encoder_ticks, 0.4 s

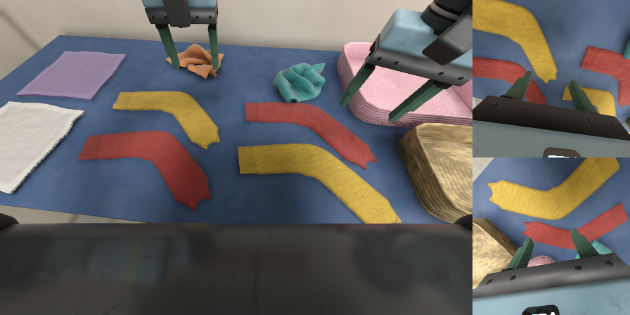R joints 152 54 -96 118 -68 97 -89, 433 -243 172, 0 0 -100, 45 89 1, 74. L joints 147 20 -97 80 111 -95 59, 557 88 180, -1 0 -100, -1 -100 0, 74. Torso joints 293. Base. Head 0 61. Camera 213 0 376, 48 0 -88, 0 -100 0
3783,2667,958,3390,1280,3154,1035,74,3724,2276,946,2961,3315,967,2723,74,293,0,0,2048,2049,2743

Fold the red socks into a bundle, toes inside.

3776,2745,920,3415,1240,3142,1107,59,3686,2160,929,2859,3298,1004,2727,60,293,0,0,2048,2048,2743
